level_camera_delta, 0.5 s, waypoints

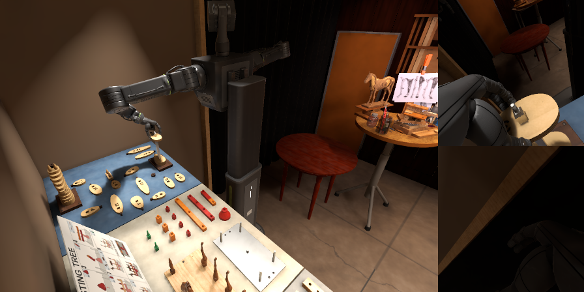R 44 456 1671, 0 100 0, -84 0 55, 65, tips 12 0 104, 20 78 105, 6 78 106, -8 34 56, -18 33 50. L -377 596 1145, 19 97 -17, -74 2 -67, 45, tips 13 -9 105, 20 -67 105, 5 -66 105, -8 -36 47, -19 -35 43. Base. Camera 789, -1 51 86, 100 2 0

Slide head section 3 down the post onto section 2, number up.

R500500500500500500501t500500500m500500500r500500500l500500500 L501622500500500500485t502469493i499517497m500512497r500500500l500500500 B500500500
